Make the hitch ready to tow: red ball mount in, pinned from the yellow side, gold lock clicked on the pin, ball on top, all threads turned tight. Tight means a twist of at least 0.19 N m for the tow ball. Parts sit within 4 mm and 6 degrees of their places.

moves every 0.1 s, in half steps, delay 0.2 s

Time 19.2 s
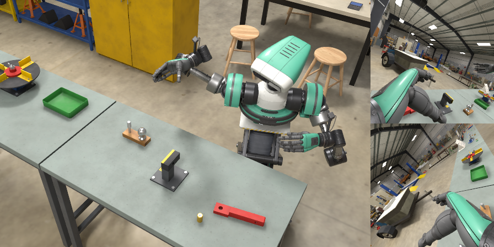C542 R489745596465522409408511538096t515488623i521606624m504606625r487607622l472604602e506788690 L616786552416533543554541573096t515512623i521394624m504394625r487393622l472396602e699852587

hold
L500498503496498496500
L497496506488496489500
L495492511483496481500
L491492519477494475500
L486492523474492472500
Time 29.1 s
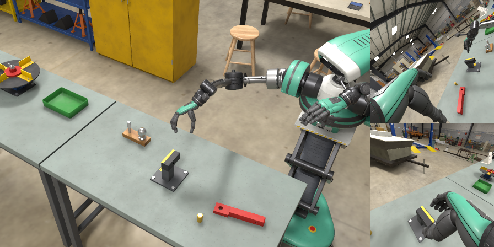C542 R509805575500589454400499498056t515512624i521582625m504583625r488583622l473585609e574796667 L636754540461591483588542523096t515512623i521394624m504394625r487393622l472396602e738768518

R538568437516466504500
R541566437516466504500
R544560437514466505500
R548556435514464505500
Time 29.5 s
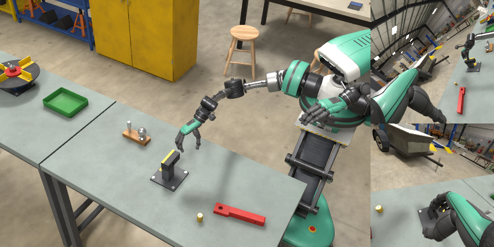C542 R517821562508594466404499473056t515512624i521582625m504583625r488583622l473585609e574803658 L636754540461591483588542523096t515512623i521394624m504394625r487393622l472396602e738768518

R549554437513464507500
R554550438512464508500e506514459
R555546439512466508500e507510460
R558542439512466508500
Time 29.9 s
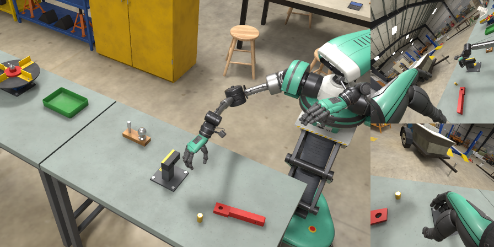C542 R528834547511597480416499446056t515512624i521582625m504583625r488583622l473585609e576808646 L636754540461591483588542523096t515512623i521394624m504394625r487393622l472396602e738768519

R561540439510464510500
R562538440510464510500
R561532442509464511500
R562530443509464511500
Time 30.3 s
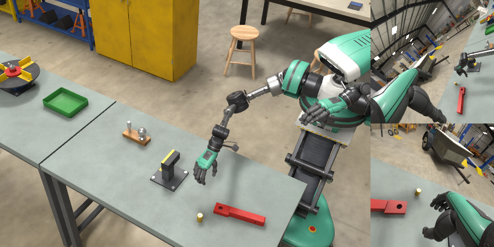C542 R539842536509599490430499428056t515512624i521582625m504583625r488583622l473585609e577810639 L636754540461591483588542523096t515512623i521394624m504394625r487393622l472396602e738768519

R565528443507466513500
R567524445507466513500
R569522447506464514500
R568518449506464514500
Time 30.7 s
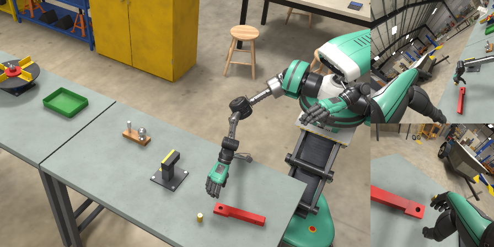C542 R552848524502600498451499413056t515512624i521582625m504583625r488583622l473585609e581812630 L636754540461591483588542523096t515512623i521394624m504394625r487393622l472396602e738768519

R567516453505466513500
R561512456505470513500
R550508465503476511500
R536504476502482507500
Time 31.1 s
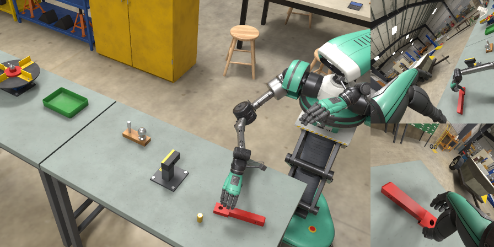C542 R567853513491600502477500403056t515512624i521582625m504583625r488583622l473585609e586814619 L636754540461591483588542523096t515512623i521394624m504394625r487393622l472396602e738768519

R524504487502488504500
R517500488500492503500
R508500494
hold
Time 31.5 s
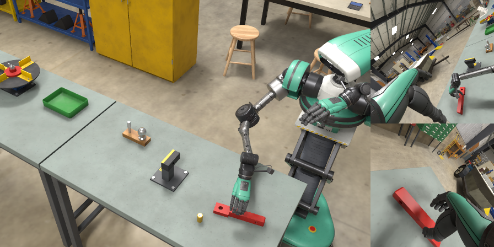C542 R573853509487599502487500401056t515512624i521582625m504583625r488583622l473585609e588814616 L636754540461591483588542523096t515512623i521394624m504394625r487393622l472396602e738768519

R500500500500500500500
R500498500
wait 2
R503516500e499500501
R506532497500498503500
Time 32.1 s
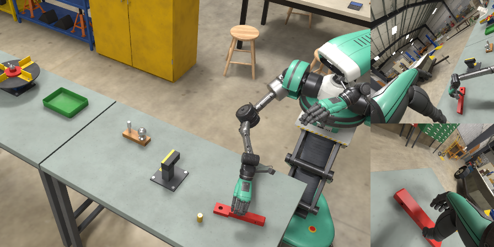C542 R573853509487599502487500401056t515512624i521582625m504583625r488583622l473585609e588814615 L636754540461591483588542523096t515512623i521394624m504394625r487393622l472396602e738768519

R503542497
R500542500
R499538501
R497530500
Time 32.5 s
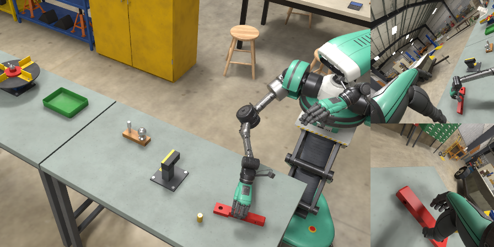C542 R574861508485599502488500401056t515512624i521582625m504583625r488583622l473585609e589815615 L636754540461591483588542523096t515512623i521394624m504394625r487393622l472396602e738768519

R497518500
R497510500
R499506501
hold
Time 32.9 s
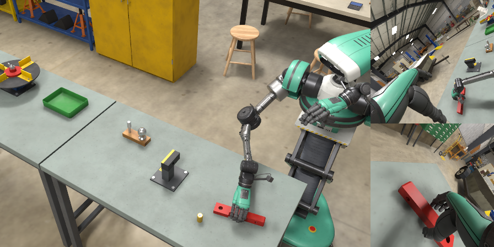C542 R573866508485599502488500401056t515512624i521582625m504583625r488583622l473585609e590817615 L636754540461591483588542523096t515512623i521394624m504394625r487393622l472396602e738768519

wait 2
R501502501t500505500i500495500m500495500r500495500l500495500
R501506501
Rt500505500i500495500r500495500l499495500
Rt500504500i500495500m500495500r500495500l500495500
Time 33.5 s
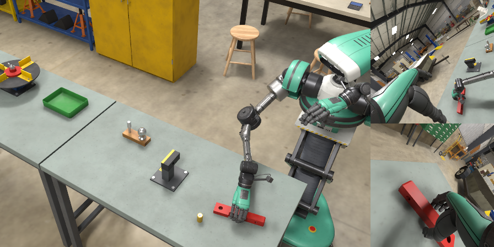C542 R573866508485599502488500401052t515514624i521580625m504580625r488581622l473582609e590817616 L636754540461591483588542523096t515512623i521394624m504394625r487393622l472396602e738768519

Rt500504500i500495500m500495500r500495500l500495500
Ri500495500r500495500l500495500
Rt500504500i500495500m500495500r500495500l500495500
Ri500495500m500496500r500495500l500495500
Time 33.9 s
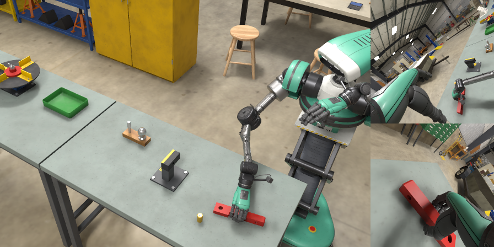C542 R573867508485599502488500401040t515519624i521574625m504574625r488574622l473576609e590817616 L636754540461591483588542523096t515512623i521394624m504394625r487393622l472396602e738768519

Rt500504500i500498500m500495500r500495500l500495500
Rt500504500i500501500m500495500r500495500l500495500
Rt500504500i500501500m500496500r500495500l500495500
Rt500504500m500495500r500495500l500495500
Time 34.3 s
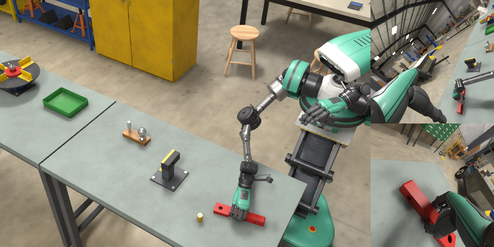C542 R573867508485599502488500401032t515522624i521571626m504569625r488569622l472570609e590817616 L636754540461591483588542523096t515512623i521394624m504394625r487393622l472396602e738768519

Rt500509498i500494499m500497499r500498500l500498500
Rt503532488i499481495m500491497
Rt507550472i499470489m501485493
Rt508554465i499467486m501482492
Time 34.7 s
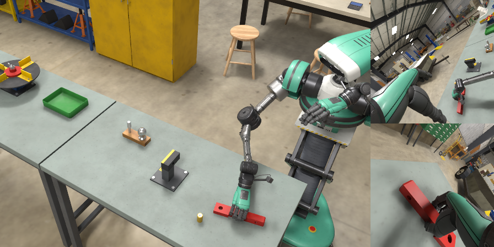C542 R573867508485599502488500401028t515525624i521571625m504567626r488564622l472565609e590817616 L636754540461591483588542523096t515512623i521394624m504394625r487393622l472396602e738768519

Rt508554465i499466485m501480491r501490497l500499500
Ri499465485r501490496l500498500
R501496499m500479491
R501484499
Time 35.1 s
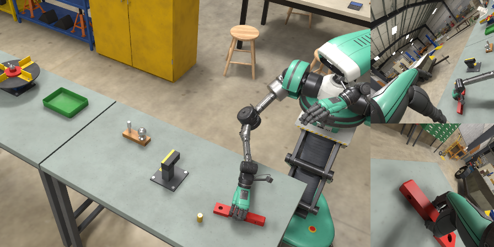C542 R573867509485599502488500401025t517528624i522570625m505567625r488563622l472565609e590817616 L636754540461591483588542523096t515512623i521394624m504394625r487393622l472396602e738768519

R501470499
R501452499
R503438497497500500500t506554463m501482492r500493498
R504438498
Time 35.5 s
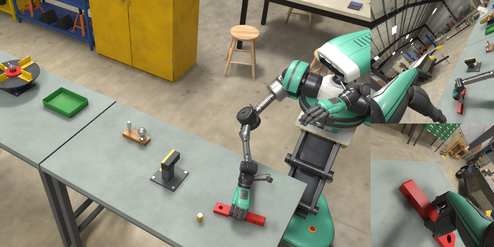C542 R573865508486599503488501401025t519528624i522570625m503565625r488562621l472564609e590817616 L635754539462591483588542523096t515512623i521394624m504394625r487393622l472396602e738768519

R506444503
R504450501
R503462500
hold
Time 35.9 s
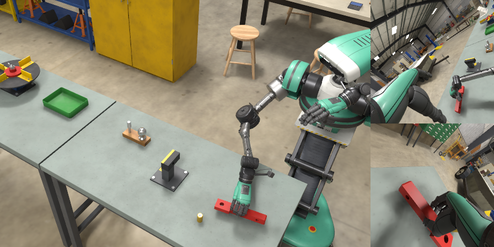C542 R573856508486599502488500401023t523530623i522570626m503566626r487560621l472564609e588814616 L635754540461591483588542523096t515512623i521394624m504394625r487393622l472396602e738768519

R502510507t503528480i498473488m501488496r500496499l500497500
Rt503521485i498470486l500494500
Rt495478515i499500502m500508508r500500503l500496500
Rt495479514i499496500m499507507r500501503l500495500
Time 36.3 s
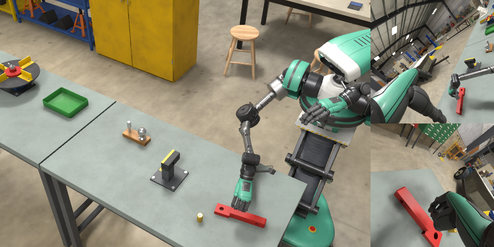C542 R574854508486599501488500401000t520562610i522563625m505545618r488554619l472561609e588814615 L636754540461591483588542523096t515512623i521394624m504394625r487393622l472396602e738768519

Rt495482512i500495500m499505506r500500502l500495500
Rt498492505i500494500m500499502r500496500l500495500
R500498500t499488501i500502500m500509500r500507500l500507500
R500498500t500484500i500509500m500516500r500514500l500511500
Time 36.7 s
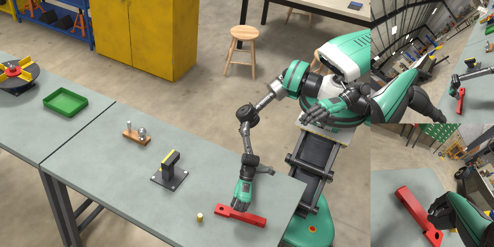C542 R574854508486599502488500401000t515542624i521559626m504552625r488554621l472555609e588814615 L636754540461591483588542523096t515512623i521394624m504394625r487393622l472396602e738768519

Rt500480500i500515500m500517500r500520500l500517500
Rt500480500i500517500m500520500r500519500l500519500 L500500500
Rt500482500i500516500m500517500r500515500l500516500
Rr500511500l501511500
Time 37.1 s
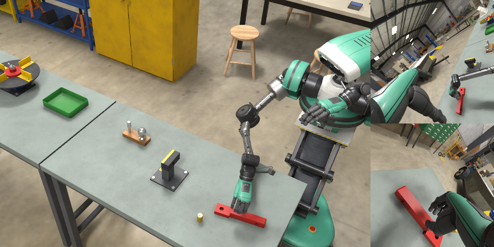C542 R574854508486599502488500401032t515523624i521572626m504570625r488572622l472572610e588814615 L636754540461591483588542523096t515512623i521394624m504394625r487393622l472396602e738768519

Rl501507500
hold
hold
hold
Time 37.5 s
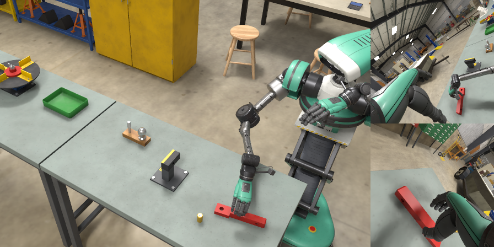C542 R574854508486599502488500401056t515511624i521582626m504582625r488583622l473585610e588814615 L636754540461591483588542523096t515512623i521394624m504394625r487393622l472396602e738768519

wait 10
R501498499498500496500
R501496496498502487500
R500498494497502483500
R500500494498502484500
R500502494498502487500
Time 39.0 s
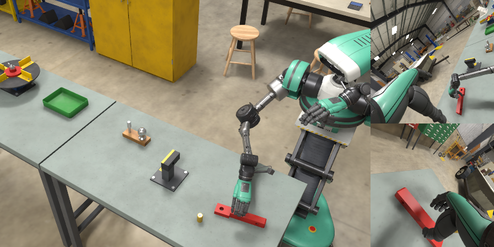C542 R574854507493600500487500401056t515511624i521582626m504582625r488583622l473585610e588813615 L636754540461591483588542523096t515512623i521394624m504394625r487393622l472396602e738768519

R500502497500502492500
hold
hold
hold
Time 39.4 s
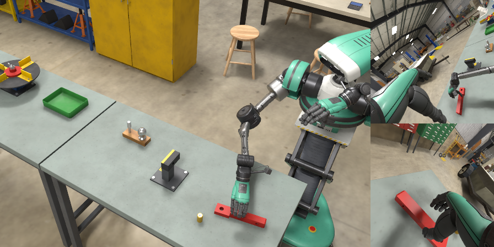C542 R574855507499600500486500401056t515511624i521582626m504582625r488583622l473585610e589813614 L636754540461591483588542523096t515512623i521394624m504394625r487393622l472396602e738768519

hold
R500520500499500499500
R500540500
R501550501
R500542500
R500532500
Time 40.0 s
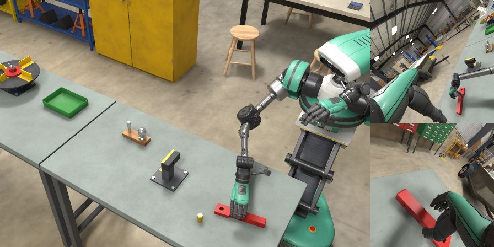C542 R574860507500600500486500401056t515511624i521582626m504582625r488583622l473585610e590816614 L636754540461591483588542523096t515512623i521394624m504394625r487393622l472396602e738768519

R501518499
R501508501
hold
R500500500
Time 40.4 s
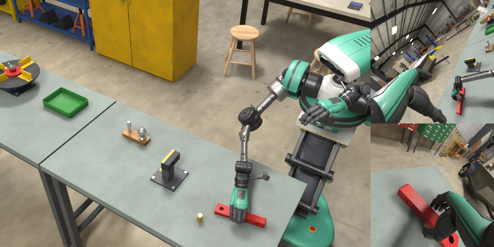C542 R574866507500600500486500401056t515511624i521582626m504582625r488583622l473585610e591817614 L636754540461591483588542523096t515512623i521394624m504394625r487393622l472396602e738768519

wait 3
R500502500500502500500t500506500i500495500m500495500r500495500l500496500
R499504501501502501500
Ri500495500m500495500r500495500
R500500500t500504500i500495500m500495500r500495500l500497500
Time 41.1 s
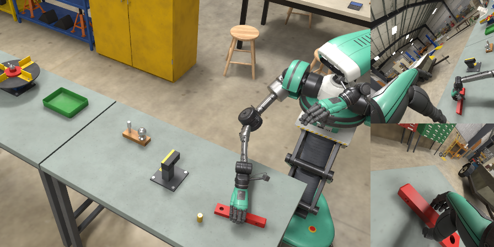C542 R574866507500600500485500401051t515513624i521580626m504580625r488581622l473583610e592817614 L636754540461591483588542523096t515512623i521394624m504394625r487393622l472396602e738768519

Rt500504500i500495500m500495500r500495500l500497500
Ri500494500m500495500r500495500l500497500
Rt500504500i500494500m500495500r500495500l500497500
Rt500504500i500494500m500495500r500495500l500497500
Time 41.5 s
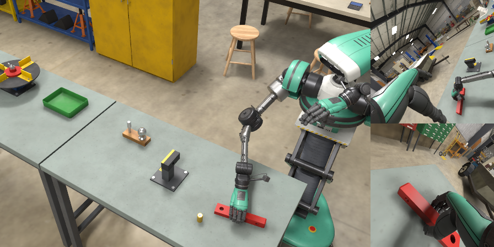C542 R574867507499600500485500401040t515519624i521573626m504574625r488575622l473579610e592817614 L636754540461591483588542523096t515512623i521394624m504394625r487393622l472396602e738768519

Rt500504500i500497500m500495500r500495500l500497500
Rt500504500i500500499m500495500r500495500l500497500
Rt500504500m500495500r500495500l500497500
Rt500499500m500495500r500495500l500496500
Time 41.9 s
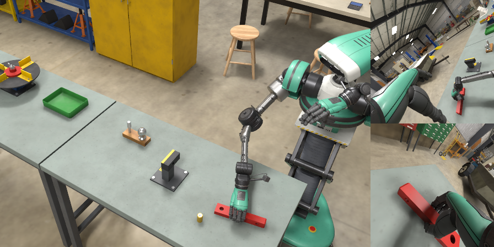C542 R574867507499600500485500401031t515523624i521570626m504568625r488569622l473575610e592817613 L636754540461591483588542523096t515512623i521394624m504394625r487393622l472396602e738768519

Rt501511498i500492499m500497499r500496500l500493500
Rt503535487i499479495m501491496l500492500
Rt507553470i499469488m501485492
Rt508555465i499467486m501483492
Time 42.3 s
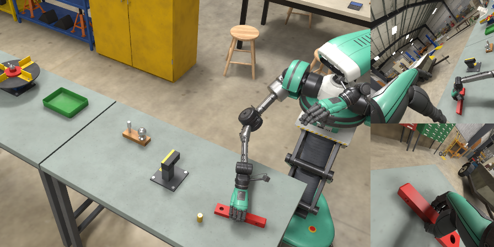C542 R574867507499600500485500401028t515524624i521569625m504566626r488563622l472569610e592817613 L636754540461591483588542523096t515512623i521394624m504394625r487393622l472396602e738768519

Rt508555464i500465484m501481491r501491497l500498500
Rt507554465m501480491r501490496l500497500
R501498499
R500486500
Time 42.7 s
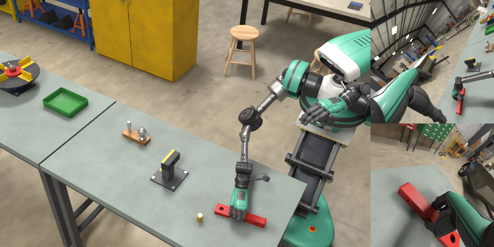C542 R574867507499600500485500401025t516527624i520569625m505566625r488562622l472563610e592817614 L636754540461591483588542523096t515512623i521394624m504394625r487393622l472396602e738768519

R500470500
R501454499
R501438499t507555464i500465485m500481492r500492497
R504436498
R504438501
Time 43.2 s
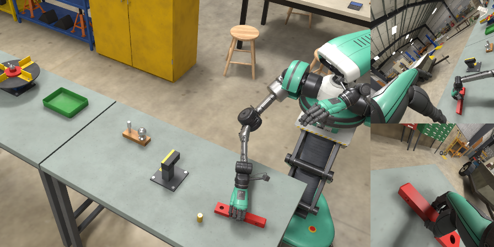C542 R574864507500600501485501401025t517527624i519569625m505565625r488561621l472562610e590816614 L635755539462591483588542523096t515512623i521394624m504394625r487393622l472396602e738768518

R504450501
R500464500
R501480501
hold
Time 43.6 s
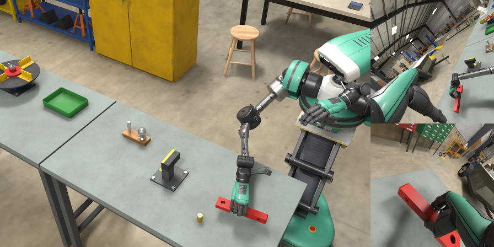C542 R574855507499600500485500401025t518527624i521569626m504565626r487561621l472562610e589814614 L635754540461591483588542523096t515512623i521394624m504394625r487393622l472396602e738768519

hold
hold
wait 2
R504482504
hold
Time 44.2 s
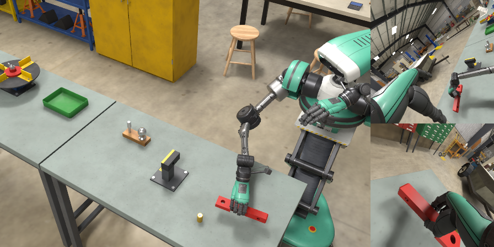C542 R574855507499600501485500401025t518527624i521569626m504565626r487561621l472562610e589814614 L635754539462591483588542523096t515512623i521394624m504394625r487393622l472396602e738768519

hold
R503486503
hold
hold
R500482503497506500500
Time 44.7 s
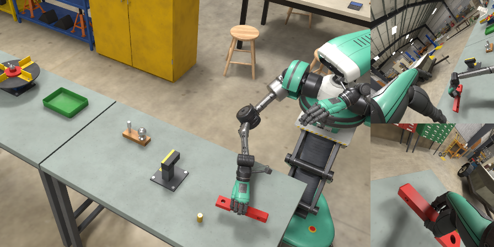C542 R574854507499600501485500401025t518527624i521569626m504565626r487561621l472562610e589814614 L635754539462591483588542523096t515512623i521394624m504394625r487393622l472396602e738768519

R494478506497514500500
R482474513500522500500
R469472523500528500500
R454470534499534499500
R443470545499536499500
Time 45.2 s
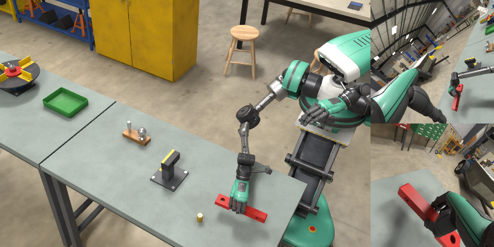C542 R571853508500600500474500403025t518527624i521569626m504565626r487561621l472562610e588814616 L635754539462591483588542523096t515512623i521394624m504394625r487393622l472396602e738768519

R436470558499538499500e474494542
R435470565499538501500e473494549
R437470572499538501500e476494552
R437470578499538499500e479494554
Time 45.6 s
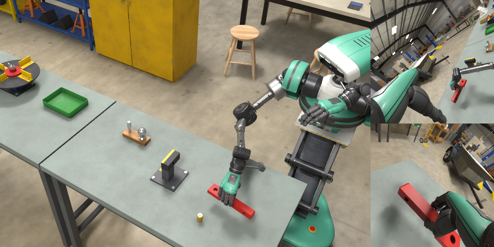C542 R559849518501600499450500414025t518527624i521569626m504565626r487561621l472562610e583814624 L635755539462591483588542523096t515512623i521394624m504394625r487393622l472396602e738768518

R438470585499538499500e479492560
R441472591500538500500e479490563
R444472593500538500500e482488566
R447474596500538500500e485486568
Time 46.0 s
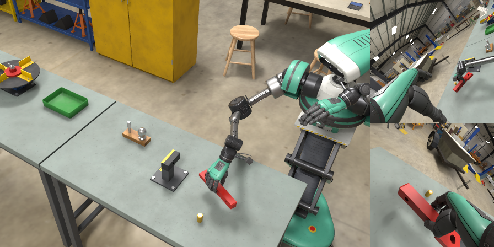C542 R545846534501600498428499431025t518527624i521569626m504565626r487561621l472562610e579813637 L635754539462591483588542523096t515512623i521394624m504394625r487393622l472396602e738768519

R452474600499536501500e488484571
R457476603500536500500e489480572
R462476604500536500500e491474574
R466476606500536500500e493468574
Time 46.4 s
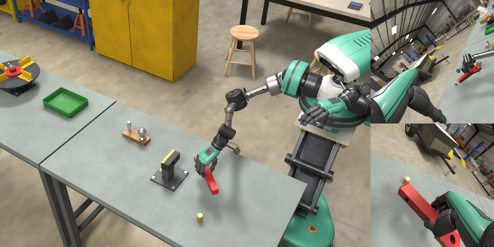C542 R534844554500600497412498453025t518527624i521569626m504565626r487561621l472562610e577810652 L635754540462591483588542523096t515512623i521394624m504394625r487393622l472396602e738768519

R469476605499536501500e498462575
R470478607500538500500e499452574
R474480608500538500500e500442572
R479482607500538500500e502430568
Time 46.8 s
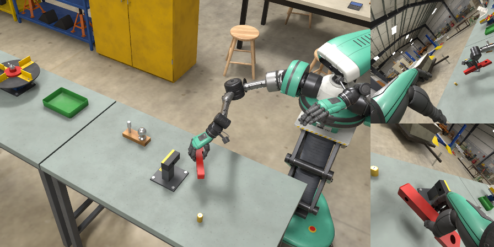C542 R527842573499600496404498474025t518527624i521569626m504565626r487561621l472562610e576805664 L635754540462591483588542523096t515512623i521394624m504394625r487393622l472396602e738768519

R481482598499538501500e504420559
R484484590499538501500e504412542
R486484570500534503500
R490488551501532501500
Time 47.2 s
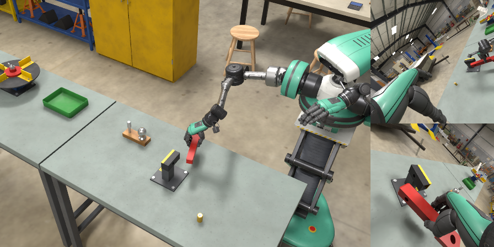C542 R521841597498600496400498505025t518527624i521569626m504565626r487561621l472562610e577786680 L635754540462591483588542523096t515512623i521394624m504394625r487393622l472396602e738768519

R492490528500526500500
R493492513500520500500
R494492500500512500500
R498490496500508500500
